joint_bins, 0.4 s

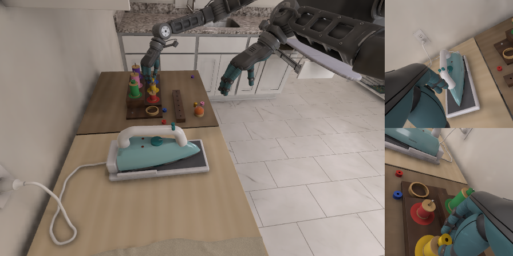R joints 24 54 -34 85 74 -47 -27, 572 -365 93, 3 0 -100, 82 57 3, 15, tips 15 31 124, 23 62 126, 6 60 126, -10 41 62. L joints 78 39 -94 136 38 -93 97, 395 60 254, 0 0 -100, -100 0 0, 96, tips 15 12 123, 21 -106 124, 4 -106 125, -13 -107 122. Torso joints 550. Base. Camera 778 494 567, -34 -65 -68, -91 42 6

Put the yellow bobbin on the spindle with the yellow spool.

127 127 127 126 128 130 127 0 131 146 120 127 118 124 128 119 123 128 128 126 128 128 128 128 128 128 128 255 128 128 128 128 128 128 128 128 128 128 128 128 128 128 128 128
